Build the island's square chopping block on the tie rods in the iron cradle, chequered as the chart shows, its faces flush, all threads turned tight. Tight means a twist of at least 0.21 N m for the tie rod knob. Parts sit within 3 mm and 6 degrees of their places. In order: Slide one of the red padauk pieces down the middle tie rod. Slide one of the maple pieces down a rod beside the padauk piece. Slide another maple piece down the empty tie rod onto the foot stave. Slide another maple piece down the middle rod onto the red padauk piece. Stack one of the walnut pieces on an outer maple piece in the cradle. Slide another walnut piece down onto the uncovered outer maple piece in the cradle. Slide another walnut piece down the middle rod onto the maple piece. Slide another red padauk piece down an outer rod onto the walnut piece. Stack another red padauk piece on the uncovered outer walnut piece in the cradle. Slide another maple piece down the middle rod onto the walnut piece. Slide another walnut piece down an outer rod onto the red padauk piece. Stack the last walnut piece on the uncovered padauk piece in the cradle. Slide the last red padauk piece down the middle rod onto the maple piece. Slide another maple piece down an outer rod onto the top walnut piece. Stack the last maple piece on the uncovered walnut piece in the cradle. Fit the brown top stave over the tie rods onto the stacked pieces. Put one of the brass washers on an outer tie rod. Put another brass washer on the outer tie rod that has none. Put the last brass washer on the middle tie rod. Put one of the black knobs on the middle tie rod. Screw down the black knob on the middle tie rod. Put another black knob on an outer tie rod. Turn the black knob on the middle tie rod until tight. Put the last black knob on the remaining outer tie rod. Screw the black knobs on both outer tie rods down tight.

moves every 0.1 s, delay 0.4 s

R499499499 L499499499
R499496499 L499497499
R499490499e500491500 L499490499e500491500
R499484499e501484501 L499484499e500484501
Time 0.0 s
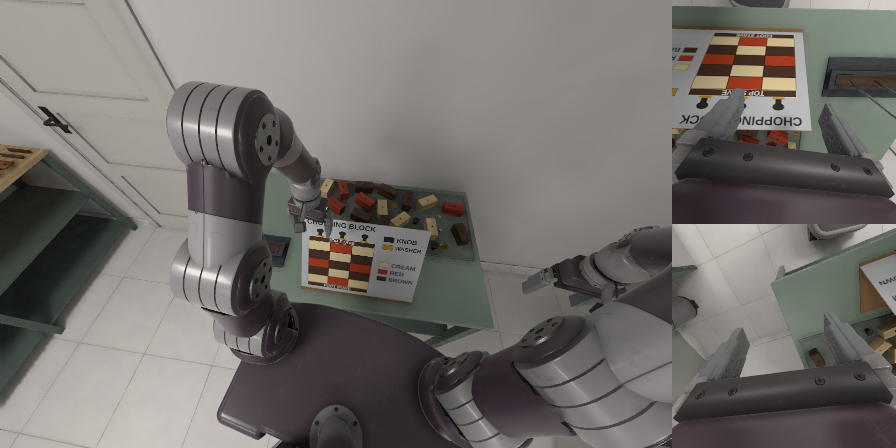C556 R627644295500600500405500532094e584541267 L482650347500600500405500532094e470539305 E518556

R499484499e501483501 L499484499e500483502
R499490499e500490500 L499490499e500490501
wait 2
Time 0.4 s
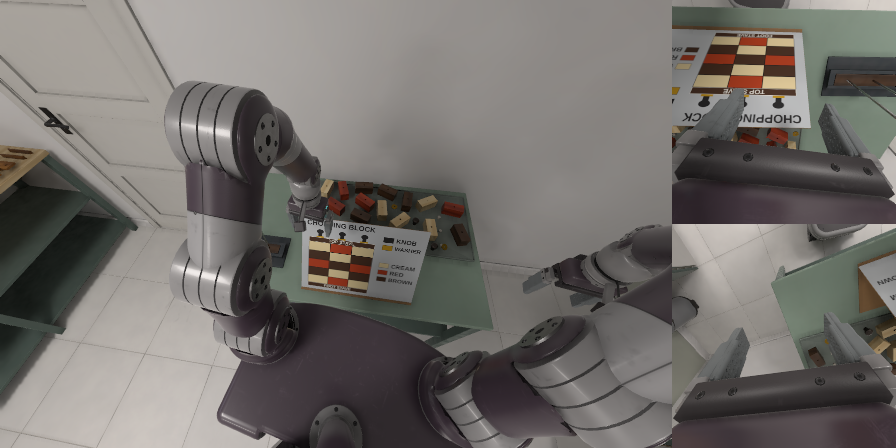C556 R627644295500600500405500532094e584542266 L482650347500600500405500532094e470539304 E518556

hold
hold
R487501516503497499500 L511499510501498500500
R475504535507494499462 L525497522503495501500
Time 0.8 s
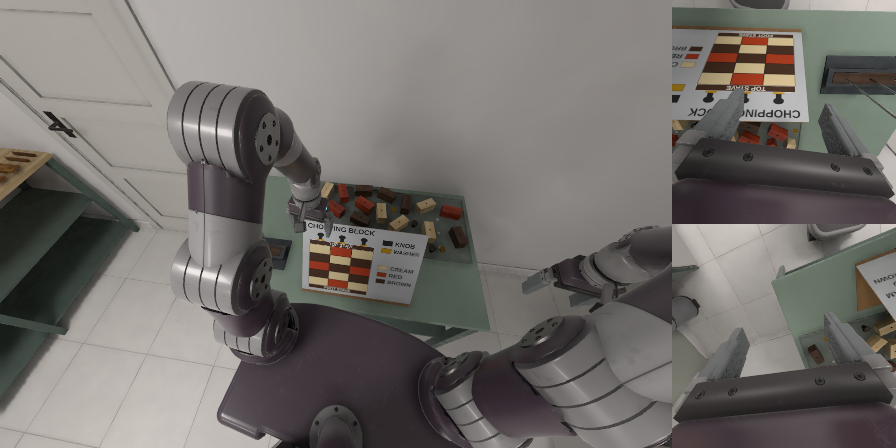C556 R627645295500600500405500532094e584541267 L482650347500600500405500532094e470538305 E518556

R466505550510492498500 L534496533504493501500
R460504558512492497500 L540496538505492499500
R460503555513493497500 L539496536506491498500
R463501546513495498500 L535497530506491497500
R472499532511497499500 L526497521505494497500
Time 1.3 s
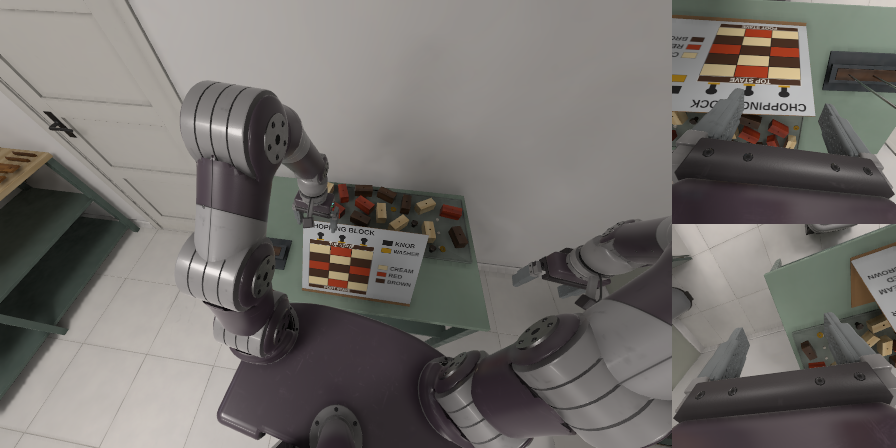C556 R622645303501600505404500528087e582541269 L487649352499600502404498528094e473540308 E518556

R482499520508498499500 L517497513503496498500
R491499510505499500500 L508498506
hold
L500499500501500499500
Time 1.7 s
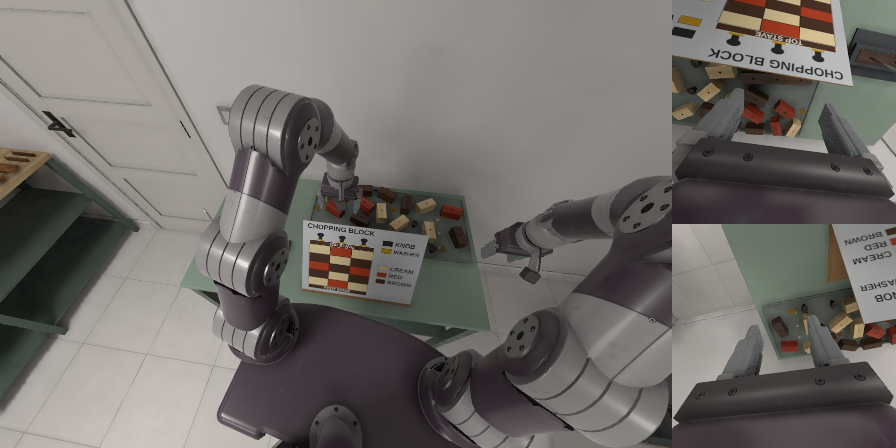C556 R606648325505598522402501518056e574541274 L504648367500600509401498515094e481545314 E518556

R499499499
hold
hold
hold
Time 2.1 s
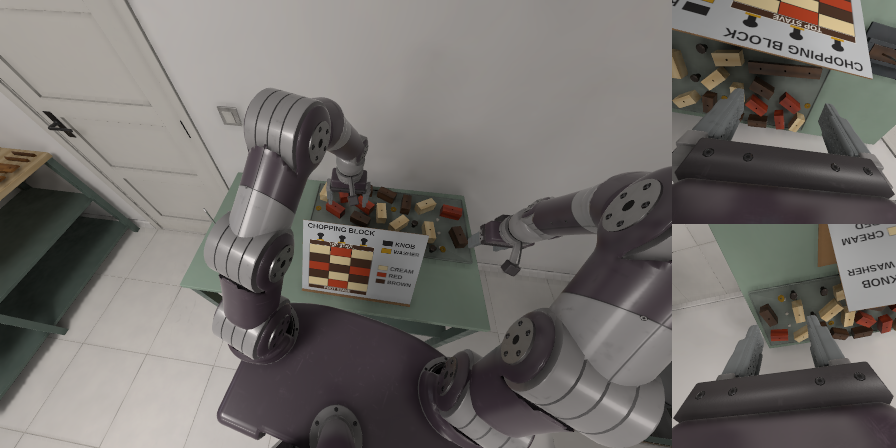C556 R601648332505596529401500516056e572541276 L509648371501599511401499511094e483547316 E518556

R499498499 L499499498
hold
hold
L499499499
R499499499
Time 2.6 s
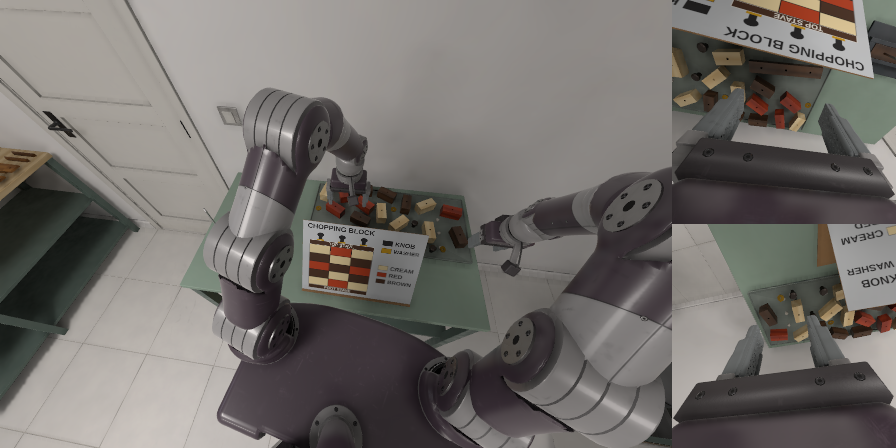C556 R601648332505596529401500516056e573541276 L509648371501599512401500511094e483546316 E518556

L499499499
B502496503
B507486510
R501500499 B515473521
B521463529
B525456534
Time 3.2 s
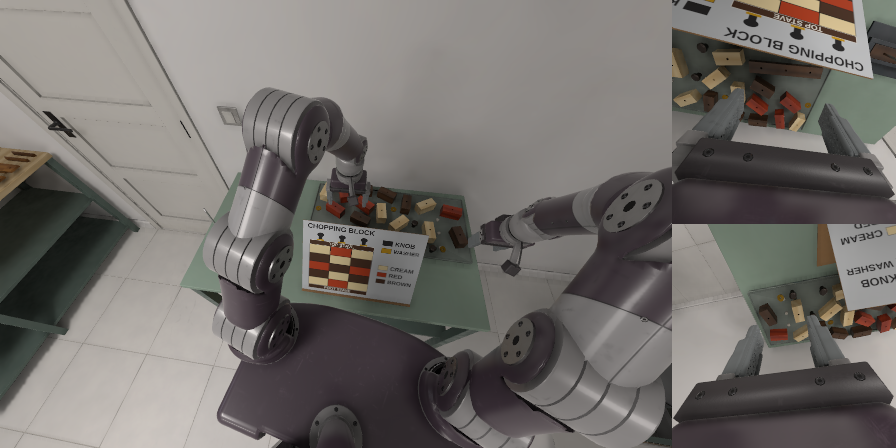C556 R601647332505596529401500516056e572541276 L509648371501599512401500511094e483546316 E518556

B526454535
B523459531
L495499499 B518469524
B511482515
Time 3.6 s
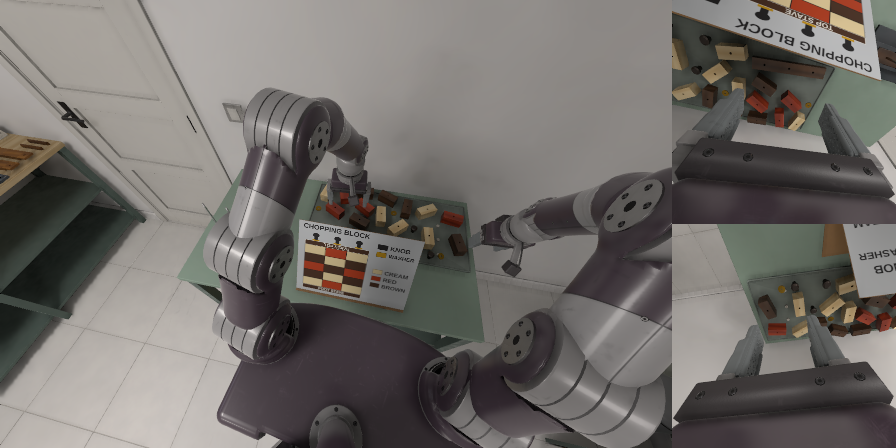C556 R602647332505595529401500516056e572541275 L510648371502599512401500511094e483546316 E518556

hold
hold
hold
hold
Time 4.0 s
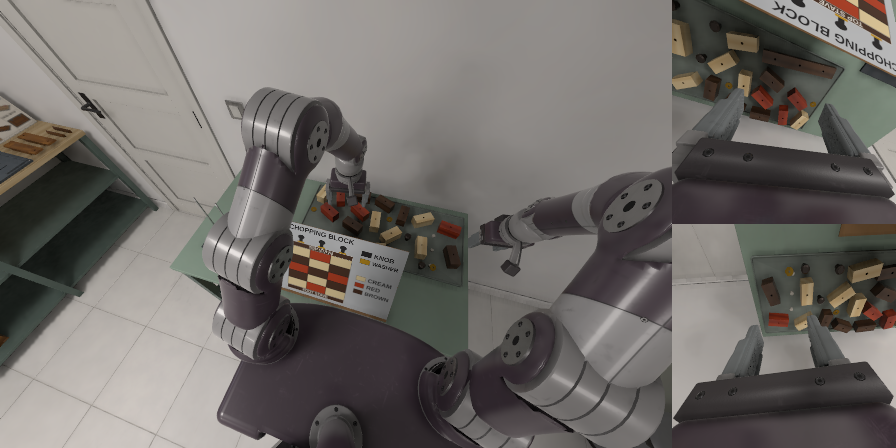C556 R600648331504596529401499516056e568541275 L507648370501599512401499511094e479546315 E518556

hold
hold
hold
hold
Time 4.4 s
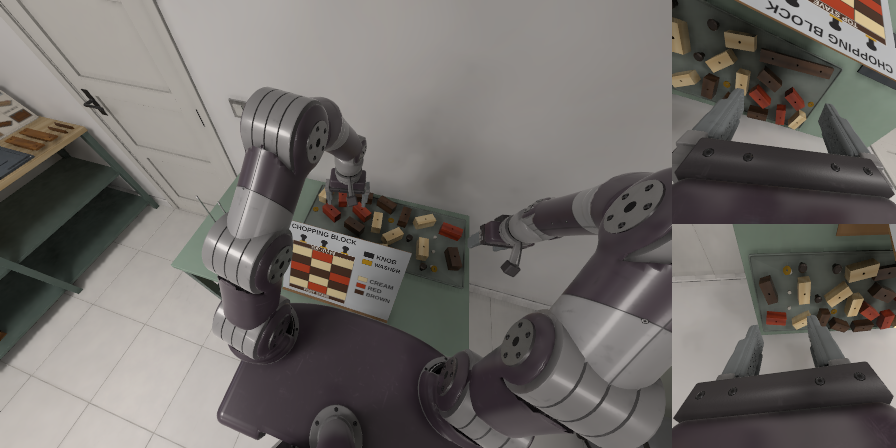C556 R602647331505595529401500516056e574541276 L509647371502599512401500511094e484546316 E518556

hold
hold
hold
hold
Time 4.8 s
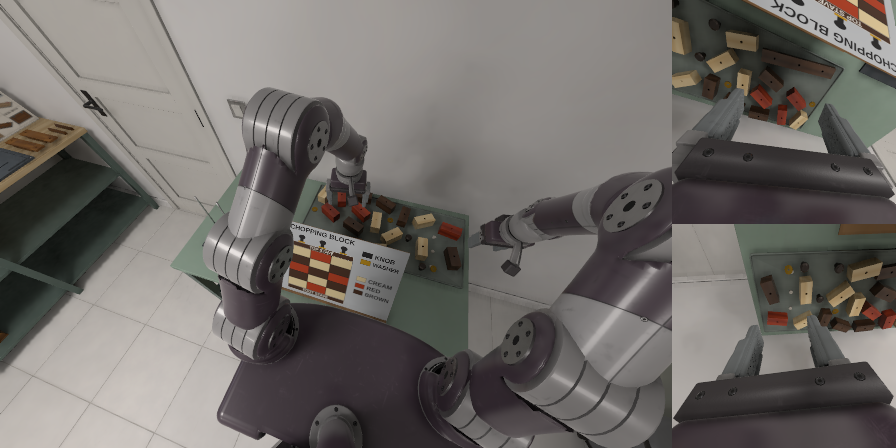C556 R601648331504596529401500516056e572541275 L509648370501599512401500511094e482546316 E518556

hold
hold
hold
E495500
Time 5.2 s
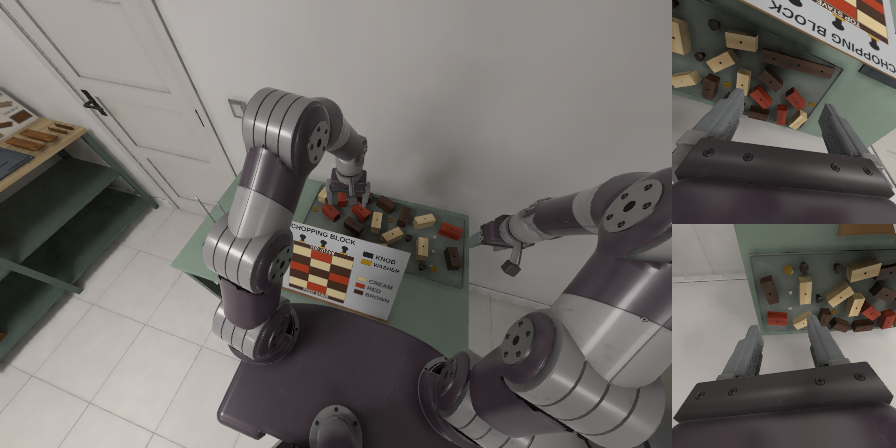C556 R601647331505596529401500516056e572541276 L509648371501599512401500511094e483546316 E518556

E475498
E450495
E433494
E437494
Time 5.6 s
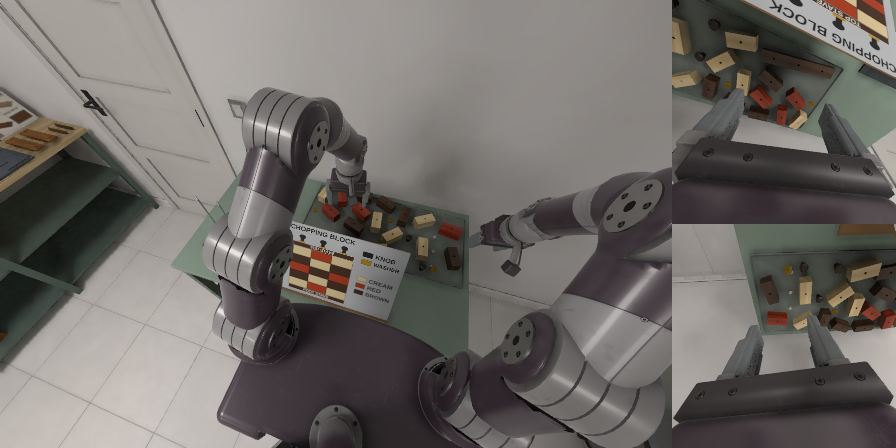C556 R601647331505596529401500516056e572541276 L509648371501599512401500511094e483546316 E518556

E458496
hold
hold
hold
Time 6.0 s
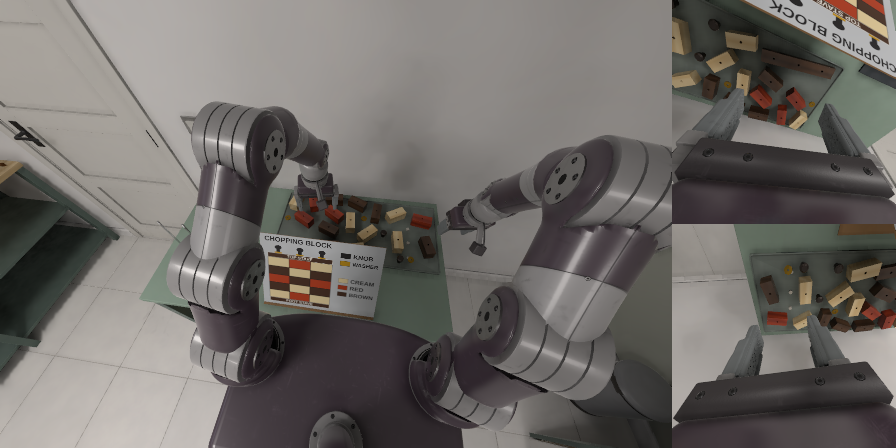C555 R579648350499596529400500496056e562541290 L480648369499599512400500491094e466547311 E506555

hold
hold
hold
L493512513504506506500
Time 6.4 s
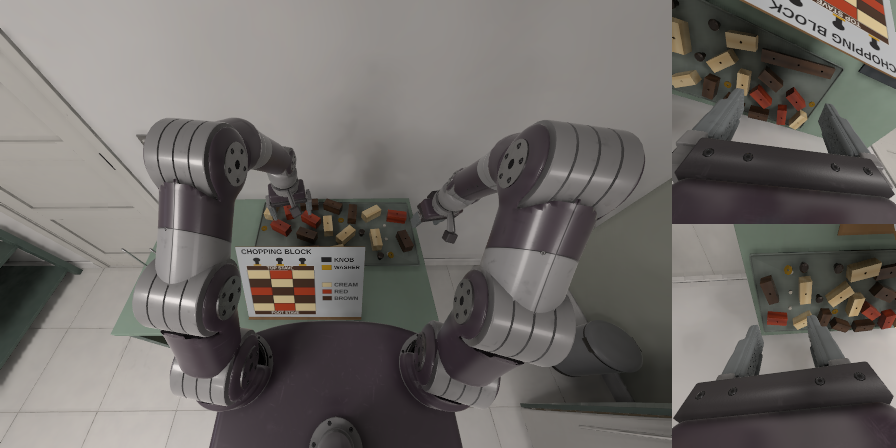C554 R565648358495596529401500485056e555541296 L466648367498599512402500480094e458547307 E500554

L486525529509512512500
L483535543513516513500
L481541551516517512500
L482544551516517507500
L484545547514517501500
L484543538512515497500
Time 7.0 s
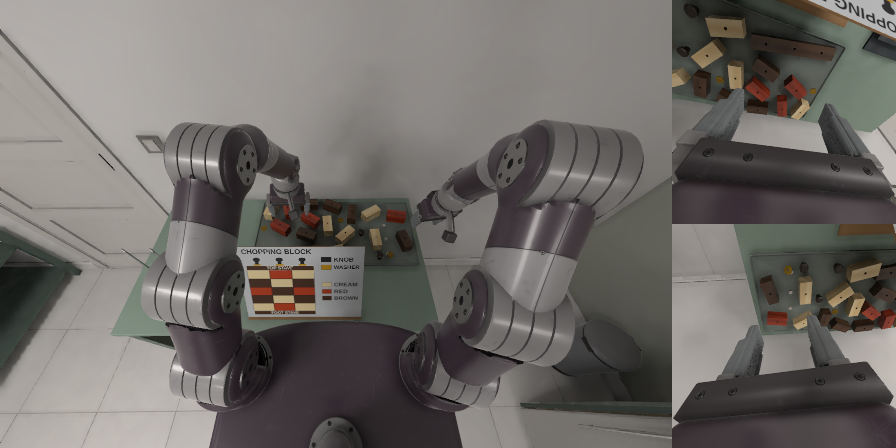C554 R565648358495596529401500485056e555541296 L462656376489597521401490492094e459551312 E500554

L484538529510514495500
L484535524507513494500
L484530518505511494500
L484528511503510494500
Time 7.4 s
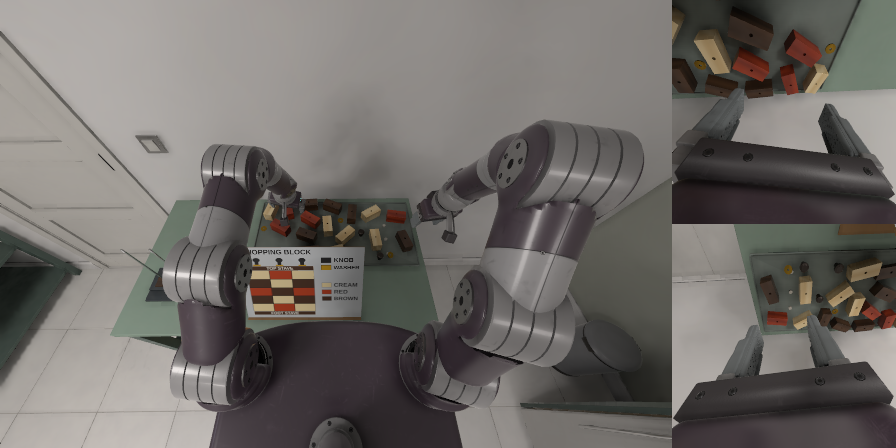C554 R565648358495596529401500485056e555541296 L455676397490590543402483514094e457569325 E500554

L485526508502510494500
L484527505502510494500
L479532502501511494500
L476537498499512494500
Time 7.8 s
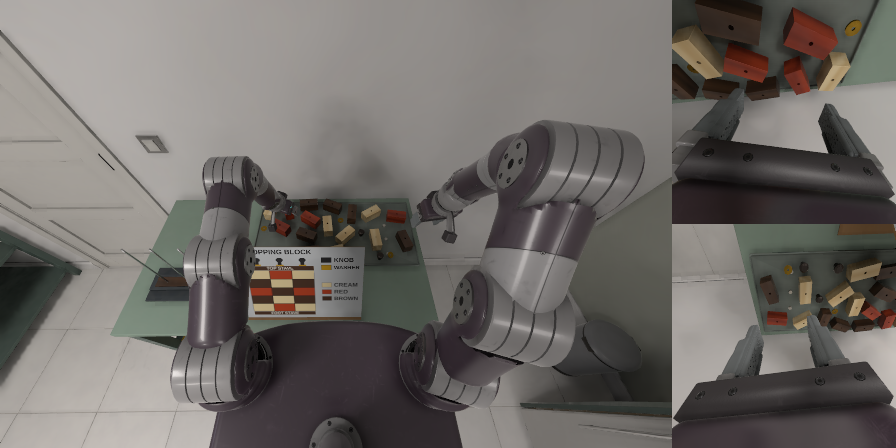C554 R565648358495596529401500485056e555541295 L449691406506586550405489530094e448583336 E500554

L480532497499509496500
L487521496499505498500
L494510497500502499500
hold
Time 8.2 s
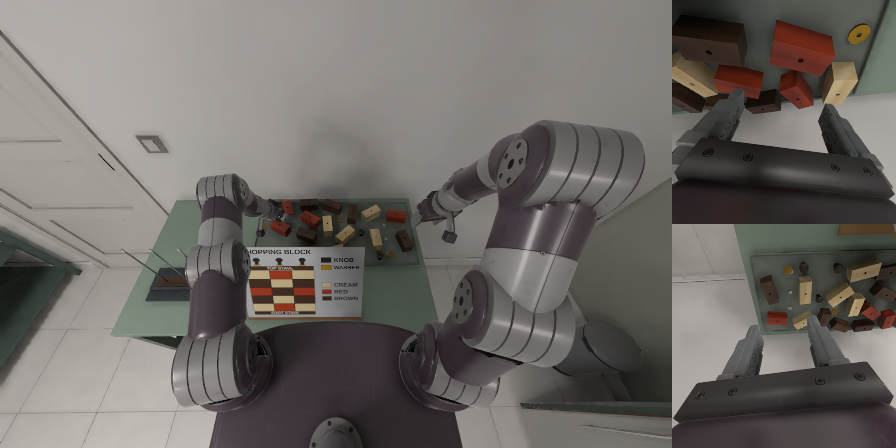C554 R565648358495596529401500485056e555541296 L441705408522585548411497545094e437597339 E500554

L500499499
hold
L500500499
L499508499
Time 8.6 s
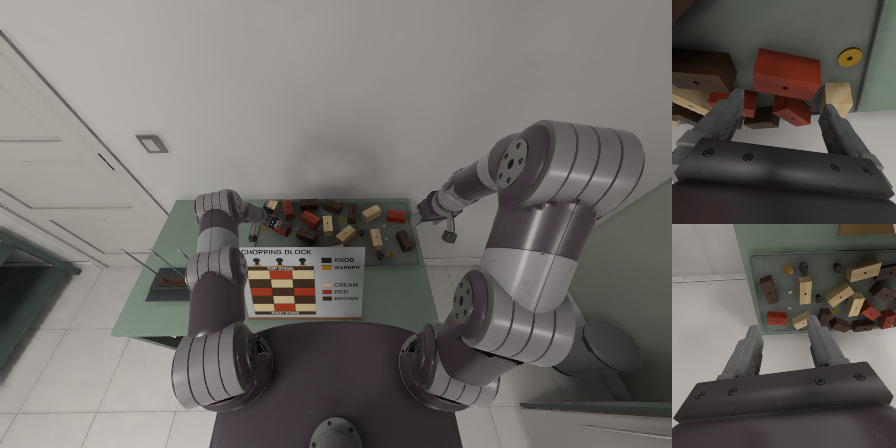C554 R566648357495596529401500485056e556541295 L436714406528585545414501552094e430610338 E500554

L499517498
L500524498
L500525498
L500519499
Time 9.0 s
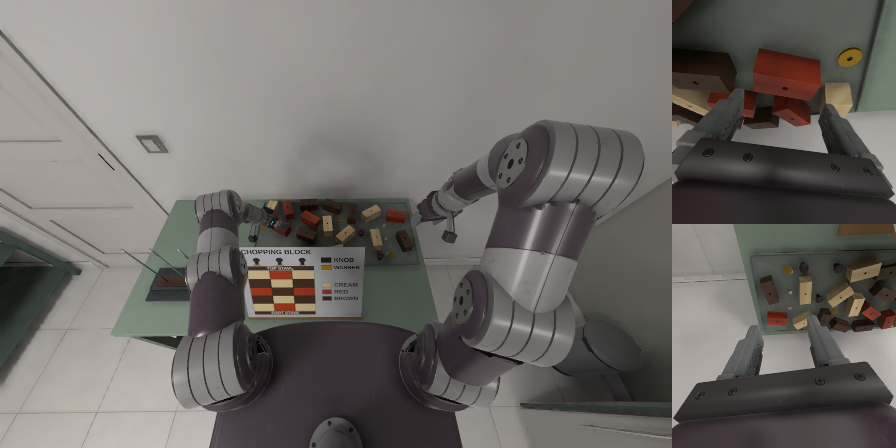C554 R566648358495596529401500485056e555541296 L436714407528585545414500552094e430610338 E500554

L500511499
hold
L500500499
hold
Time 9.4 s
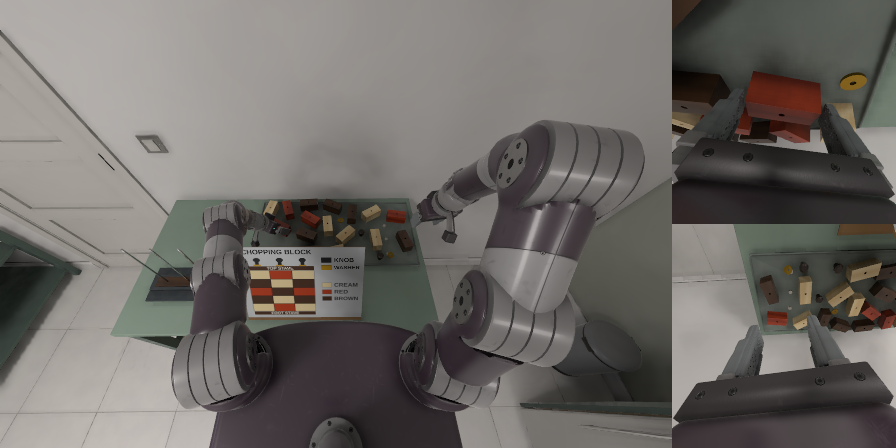C554 R566648358495596529401500485056e555541296 L436725406528585545415501552094e430621337 E500554

L500499499500499500460
L501499499500499500460
L501499498500500500460
L500499498500500500490
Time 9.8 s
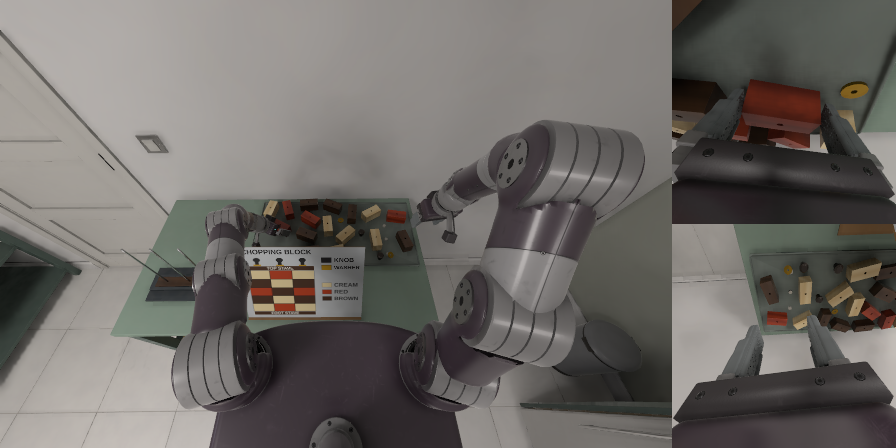C554 R566648358495596529401500485056e555541296 L436727406528585545414500552094e430624337 E500554

L500499499500500500490
L500499499500500500490
hold
hold
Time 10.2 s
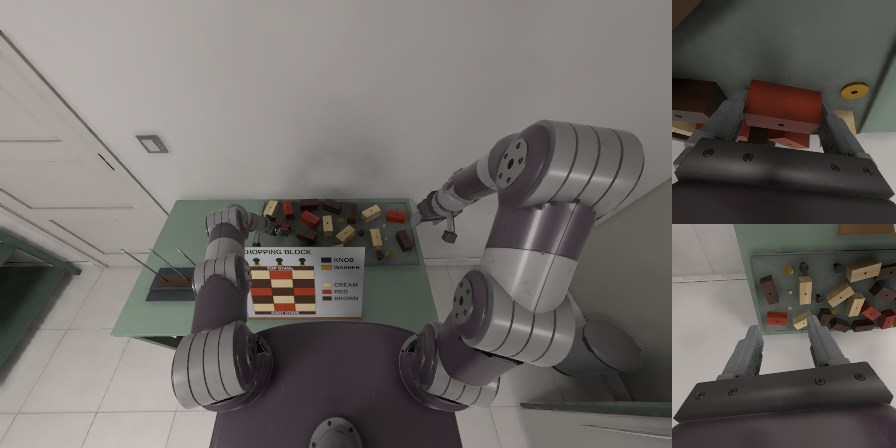C554 R566648358495596529401500485056e555541296 L436727407527585545414500551085e430624337 E500554

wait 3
L501499498
hold
hold
L501479498
L500460498
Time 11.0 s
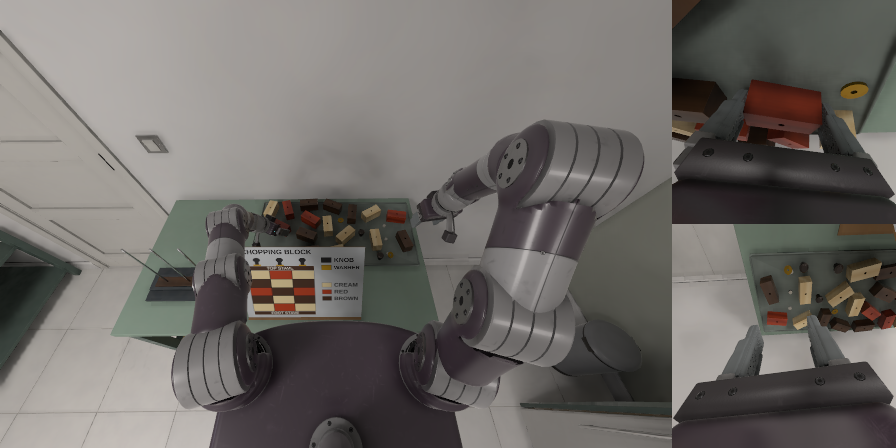C554 R566648358495596529401500485056e555541296 L436727407527585545414500551085e430624337 E500554

L493449497501500500500
L484447494501500500500
L473444491501499500500
L465445487501498500500
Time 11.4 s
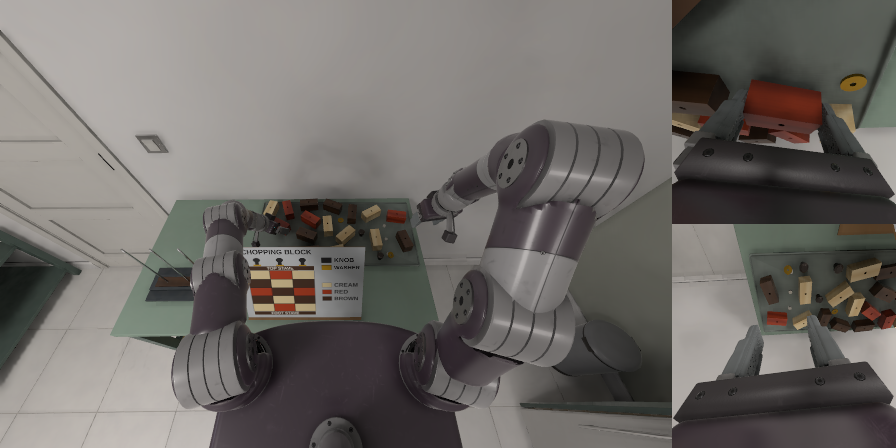C554 R566648357496596529401500485056e556541295 L436721407527585546414500551085e430621337 E500554

L460446483502497500500
L458449479502496500500
L458451475502495500500
L458452471501494501500
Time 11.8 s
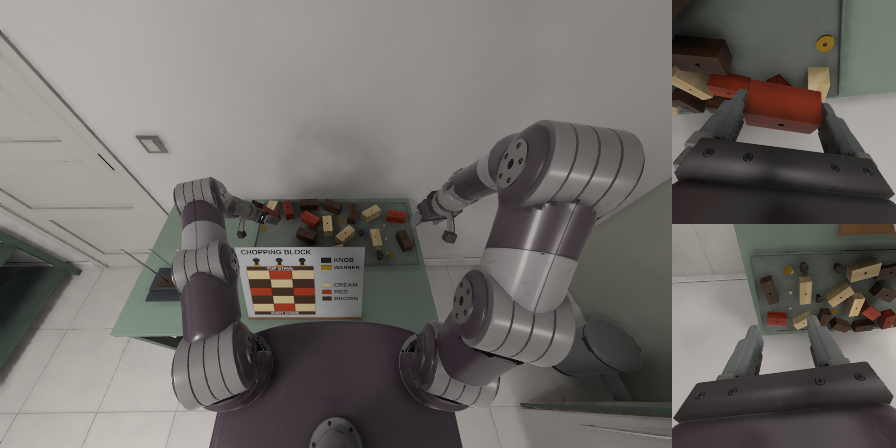C554 R566648357495596529401500485056e555541295 L427699404526584548413499549085e426598336 E500554

L458455466501493501500
L459458462501493500500
L459462459500491499500
L459464456500490499500
